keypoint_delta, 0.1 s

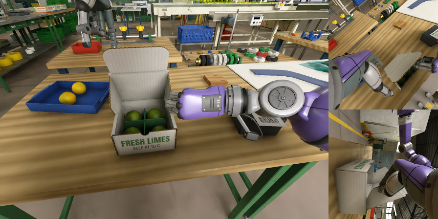R 14 225 304, -58 42 70, -81 -26 -52, 0, tips 13 31 124, 17 46 124, 6 45 63, -10 43 56. L -131 79 326, 9 93 -37, -18 -35 -92, 57, tips 16 2 124, 15 -96 126, 7 -43 74, -10 -40 66. Base. Head -8 38. Camera 359, 0 62 79, 100 0 0

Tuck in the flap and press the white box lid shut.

R499500500500500501500500500t501509498i501492497m500500500r500500500 L535500514501498493501502501t500501500i500500500m500500500r500500500 B500500500 E499500
